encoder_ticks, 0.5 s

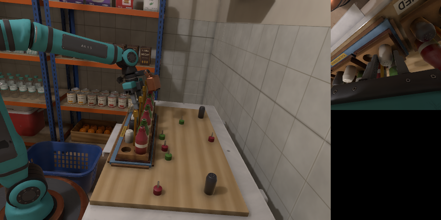R joints -40 -13 116 -18 68 66, 477 269 85, 31 -12 -94, 34 94 0, 36. Camera 603 -657 472, 0 92 -39, 99 4 9
1589,1901,3371,1843,2823,2798,36

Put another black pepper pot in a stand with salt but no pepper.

1590,1899,3362,1848,2834,2792,41
